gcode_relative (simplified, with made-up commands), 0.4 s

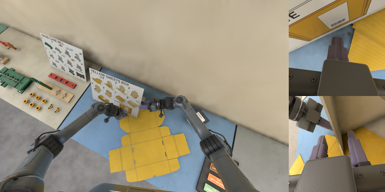R 452 50 137, 0 89 -45, 82 -25 -51, 40. L 396 206 23, 11 -15 -98, -79 -61 0, 0. Base. Camera 216 6 944, 36 4 -93, 10 -99 0

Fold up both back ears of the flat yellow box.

T1 G91 G1 X0.2 Y19.4 Z-10.3 A-0.4 B0.0 C0.1 S0.0
T2 G91 G1 X-0.7 Y-0.6 Z-9.3
